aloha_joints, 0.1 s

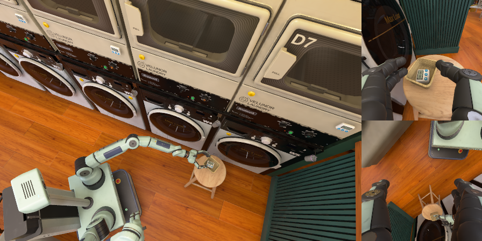R joints -3 -12 8 91 -66 131 -131, 349 -330 954, 0 0 -100, 0 100 0, 152, tips 0 -92 177, 15 90 178, -15 90 178. L joints 3 76 31 55 -46 0 75, 959 -73 581, 75 -54 -38, -61 -79 -9, 71, tips 0 46 177, 15 -48 178, -15 -47 178. Torso joints 126. Camera 549 -318 2194, 20 38 -90, 92 -40 4
[0.049, 1.319, 0.537, 0.954, -0.811, 0.005, 1.314, 0.47, 0.000, 0.046, 0.177, 0.015, -0.048, 0.178, -0.015, -0.047, 0.178, -0.052, -0.204, 0.146, 1.585, -1.156, 2.288, -2.280, 1.00, 0.000, -0.092, 0.177, 0.015, 0.090, 0.178, -0.015, 0.090, 0.178, 0.126]

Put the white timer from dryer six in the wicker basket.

[0.045, 1.192, 0.443, 1.116, -0.734, -0.070, 1.378, 0.45, 0.000, 0.046, 0.177, 0.015, -0.045, 0.178, -0.015, -0.045, 0.178, -0.052, -0.204, 0.146, 1.585, -1.156, 2.288, -2.280, 1.00, 0.000, -0.092, 0.177, 0.015, 0.090, 0.178, -0.015, 0.090, 0.178, 0.126]
